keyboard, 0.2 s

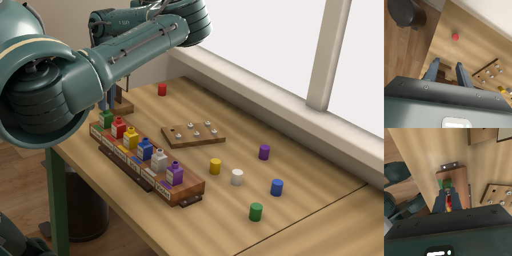R -171 600 1167, 0 100 -1, 78 0 62, 13. L -85 533 1421, 0 100 0, 78 0 -62, 40. Base. Camera 699, 4 49 87, 100 -7 0

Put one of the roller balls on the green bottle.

R> f1 z13
